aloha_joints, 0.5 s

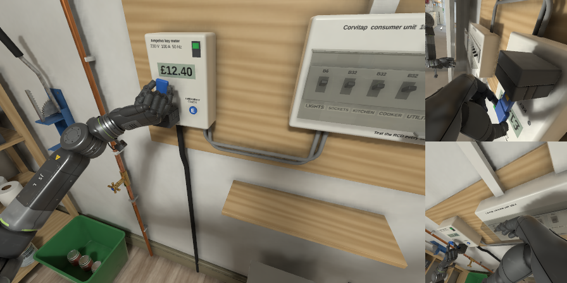R joints 102 51 -26 99 104 -90 92, 366 -180 565, -2 93 -38, 99 -1 -10, 96, tips 15 -12 123, 21 106 124, 4 106 125, -13 107 122, -28 104 102. L joints 21 57 6 109 -37 30 -7, 508 325 392, 77 -11 63, 0 99 17, 19, tips 15 -22 125, 15 -69 126, 6 -44 68, -10 -41 60, -21 -40 54. Torso joints 297. Camera 95 31 532, 79 29 -53, 34 -94 -1
[0.370, 0.990, 0.107, 1.910, -0.641, 0.526, -0.115, 0.20, 0.015, -0.022, 0.125, 0.015, -0.069, 0.126, 0.006, -0.044, 0.068, -0.010, -0.041, 0.060, -0.021, -0.040, 0.054, 1.780, 0.885, -0.452, 1.732, 1.820, -1.565, 1.599, 1.00, 0.015, -0.012, 0.123, 0.021, 0.106, 0.124, 0.004, 0.106, 0.125, -0.013, 0.107, 0.122, -0.028, 0.104, 0.102, 0.297]

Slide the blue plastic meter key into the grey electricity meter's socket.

[0.349, 0.968, 0.117, 1.907, -0.644, 0.539, -0.138, 0.04, 0.015, -0.028, 0.124, 0.016, -0.064, 0.125, 0.006, -0.044, 0.068, -0.010, -0.041, 0.060, -0.021, -0.040, 0.055, 1.780, 0.885, -0.452, 1.732, 1.820, -1.565, 1.599, 1.00, 0.015, -0.012, 0.123, 0.021, 0.106, 0.124, 0.004, 0.106, 0.125, -0.013, 0.107, 0.122, -0.028, 0.104, 0.102, 0.297]
